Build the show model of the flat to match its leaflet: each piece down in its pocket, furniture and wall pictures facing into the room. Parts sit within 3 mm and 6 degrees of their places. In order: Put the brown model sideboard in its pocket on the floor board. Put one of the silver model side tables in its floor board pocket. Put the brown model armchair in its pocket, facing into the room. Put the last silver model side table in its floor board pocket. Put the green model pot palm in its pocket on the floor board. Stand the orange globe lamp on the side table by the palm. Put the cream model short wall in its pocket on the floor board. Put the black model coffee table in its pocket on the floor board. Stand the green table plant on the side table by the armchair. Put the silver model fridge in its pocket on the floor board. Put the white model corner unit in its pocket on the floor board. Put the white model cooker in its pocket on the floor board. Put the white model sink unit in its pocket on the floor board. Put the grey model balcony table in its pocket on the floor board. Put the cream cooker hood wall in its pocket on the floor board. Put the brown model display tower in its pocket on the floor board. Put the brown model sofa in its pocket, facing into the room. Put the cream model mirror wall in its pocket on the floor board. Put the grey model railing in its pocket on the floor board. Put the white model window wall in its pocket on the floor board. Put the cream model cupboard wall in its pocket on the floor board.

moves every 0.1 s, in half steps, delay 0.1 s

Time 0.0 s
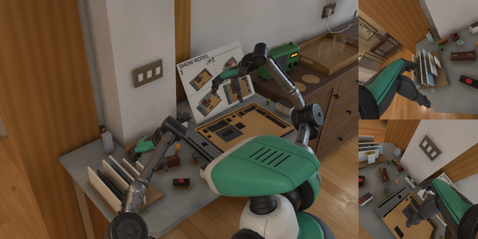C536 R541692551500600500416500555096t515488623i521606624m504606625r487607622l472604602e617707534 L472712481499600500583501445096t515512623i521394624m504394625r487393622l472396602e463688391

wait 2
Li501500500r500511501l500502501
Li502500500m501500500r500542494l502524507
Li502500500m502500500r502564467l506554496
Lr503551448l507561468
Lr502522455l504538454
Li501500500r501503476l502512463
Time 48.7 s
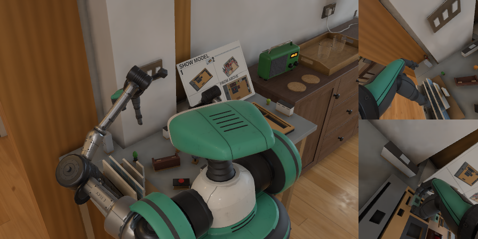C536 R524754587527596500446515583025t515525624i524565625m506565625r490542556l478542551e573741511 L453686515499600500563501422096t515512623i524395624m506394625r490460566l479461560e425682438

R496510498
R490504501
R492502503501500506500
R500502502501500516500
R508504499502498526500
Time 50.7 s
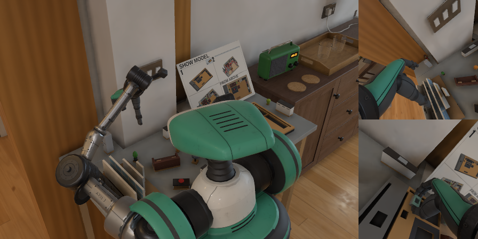C536 R525758587502600501443500582028t515523624i524566625m506566625r490543556l478542551e577748504 L453686515499600500563501422096t515512623i524395624m506394625r490460566l479461560e425682438

R500470500t500498500i500503500m500503500
R500456500t500494500i500507500m500507500r500499501l500499501
R500450498i500507500m500507500r500499502
R500466498t500497500r500498506l500499504
R500486500r500499504l501497505
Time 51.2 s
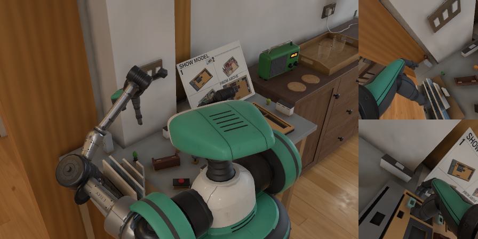C536 R525749587501600501443500582041t515518624i524574625m506574626r490542558l478541552e576745507 L453686515499600500563501422096t515512623i524395624m506394625r490460566l479461560e425682438

Rr501497505l501499506
Rr501498504
R498498498500498500500t500499500i500501500m500501500r500499503l500501503
R479498488500488500500
R458498476500472500500r500501501l500500501
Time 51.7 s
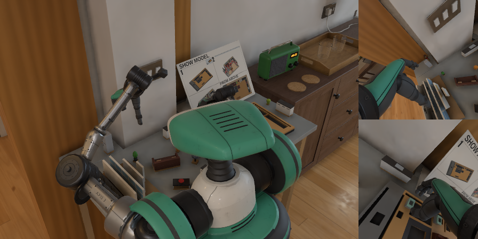C536 R525749587502600501442500581042t515518624i524575625m506575626r490539564l478540559e576745508 L453686515499600500563501422096t515512623i524395624m506394625r490460566l479461560e425682438

R432498462500456500500r500501501
R418496453500446500500r500501501
R407496446500440500500r500500501
R405496444498438502500r500500501e457492510
R403498444498438502500e451490512
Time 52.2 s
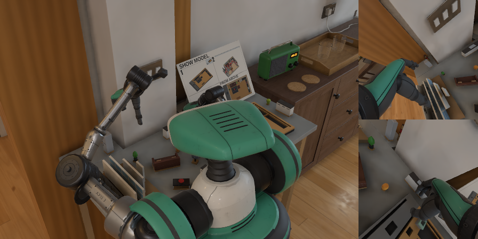C536 R505748576502600502413501550043t515517624i524576625m506576626r490540565l478540559e571744509 L453686515499600500563501422096t515512623i524395624m506394625r490460566l479461560e425682438

R405496446498438502500e447486515
R405496446500438500500
R405496446500438500500
R405496444498440502500
R405496444498440502500
